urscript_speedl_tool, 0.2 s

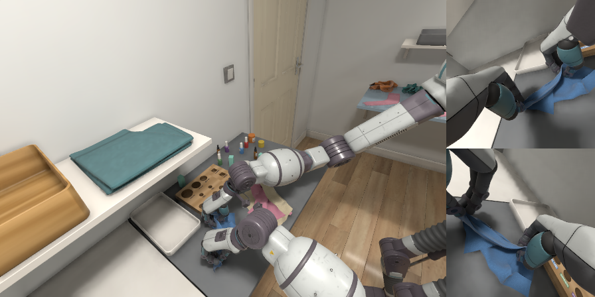R -90 736 537, 1 100 0, -100 1 -6, 0, tips 22 53 149, 29 71 152, 6 70 150. L -76 700 374, -6 100 1, 98 6 -16, 0, tips 19 -53 150, 25 -70 154, 6 -66 153. Base. Camera 755, -5 57 82, 100 9 0

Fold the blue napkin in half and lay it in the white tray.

speedl(in_tool([0.000, 0.000, 0.000, 0.00, 0.00, 0.00]), a=5) # right
rq_move(255) # right
set_thumb([-0.006, -0.044, 0.024]) # right
set_index([0.002, 0.026, 0.014]) # right
set_middle([0.000, 0.008, 0.009]) # right
speedl(in_tool([0.000, 0.000, 0.000, 0.00, 0.00, 0.00]), a=5) # left
rq_move(255) # left
set_thumb([0.000, 0.000, 0.000]) # left
set_index([0.000, 0.000, 0.000]) # left
set_middle([0.000, 0.000, 0.000]) # left
set_base([0.000, 0.000, 0.00])
